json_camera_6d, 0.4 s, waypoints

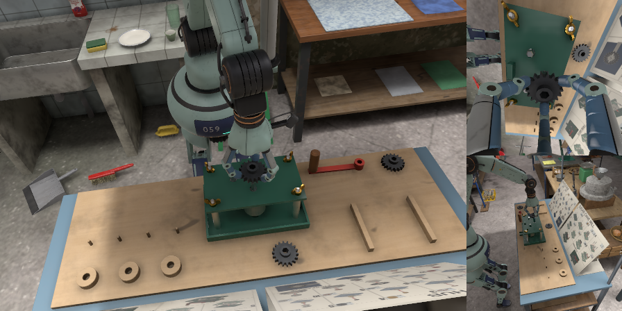R 43 31 776, 8 68 73, -22 73 -65, 51, tips 0 -33 146, 29 17 146, -29 17 146. Base. Camera 795, -8 -67 -74
{"arm": {"position": [0.043, 0.031, 0.776], "rotation": [0.972, 0.112, -0.208, -0.223, 0.727, -0.649], "gripper": 0.051, "thumb": [0.000, -0.033, 0.146], "index": [0.029, 0.017, 0.146], "middle": [-0.029, 0.017, 0.146]}, "base": [0.000, 0.000, 0.000]}

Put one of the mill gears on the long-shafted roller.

{"arm": {"position": [0.043, 0.036, 0.782], "rotation": [0.972, 0.112, -0.208, -0.223, 0.727, -0.650], "gripper": 0.036, "thumb": [0.000, -0.010, 0.137], "index": [0.001, -0.001, 0.131], "middle": [-0.001, 0.001, 0.132]}, "base": [0.000, 0.000, 0.000]}
